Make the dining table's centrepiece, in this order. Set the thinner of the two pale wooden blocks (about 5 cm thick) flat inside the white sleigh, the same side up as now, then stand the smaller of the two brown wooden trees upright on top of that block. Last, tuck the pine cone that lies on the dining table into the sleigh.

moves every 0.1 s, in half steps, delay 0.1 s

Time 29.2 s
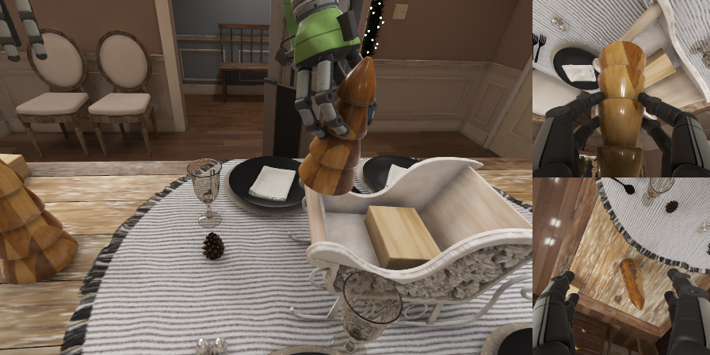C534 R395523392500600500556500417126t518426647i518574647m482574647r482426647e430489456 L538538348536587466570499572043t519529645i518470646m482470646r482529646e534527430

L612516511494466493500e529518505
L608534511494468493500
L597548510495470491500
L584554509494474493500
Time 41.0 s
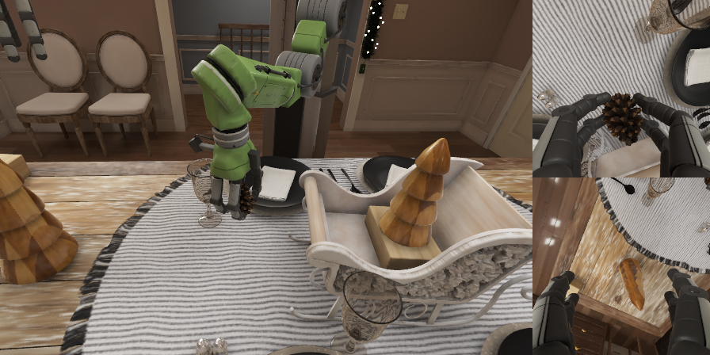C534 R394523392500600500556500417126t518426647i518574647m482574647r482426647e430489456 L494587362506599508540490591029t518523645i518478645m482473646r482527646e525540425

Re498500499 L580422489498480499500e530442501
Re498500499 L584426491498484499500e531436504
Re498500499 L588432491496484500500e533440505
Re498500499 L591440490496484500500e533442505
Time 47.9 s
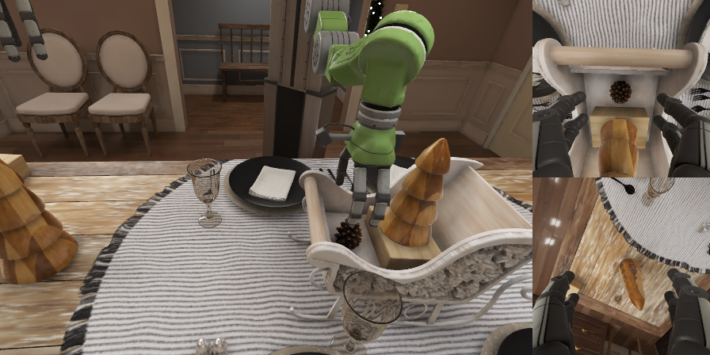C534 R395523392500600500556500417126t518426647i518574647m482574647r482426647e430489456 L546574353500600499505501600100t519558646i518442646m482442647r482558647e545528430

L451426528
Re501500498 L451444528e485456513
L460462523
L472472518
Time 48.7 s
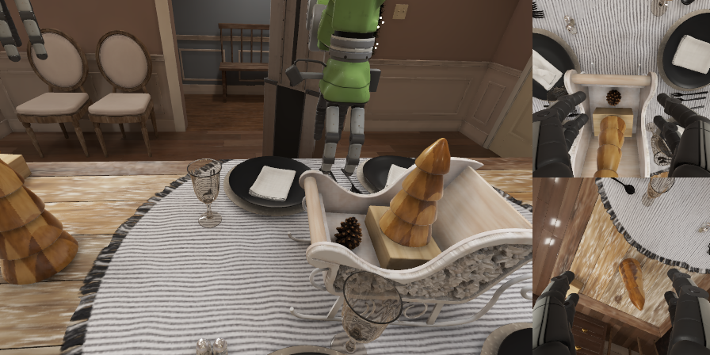C534 R394523392500600500556500417126t518426647i518574647m482574647r482426647e430489456 L533555360500600500505500600100t519558646i518442646m482442647r482558647e541516433

hold
hold
hold
hold
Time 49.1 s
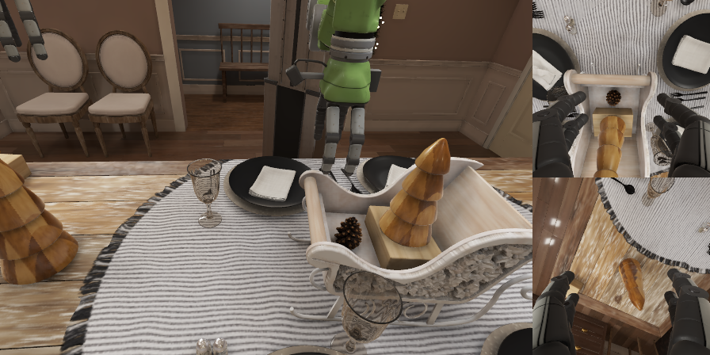C534 R395523392500600500556500417126t518426647i518574647m482574647r482426647e430489456 L533555360500600500505500600100t519558646i518442646m482442647r482558647e541516433

hold
hold
hold
hold
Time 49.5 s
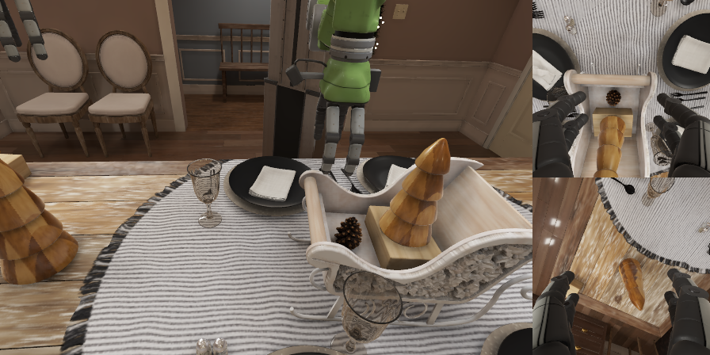C534 R395523392500600500556500417126t518426647i518574647m482574647r482426647e430489456 L533555360500600500505500600100t519558646i518442646m482442647r482558647e541516433

done
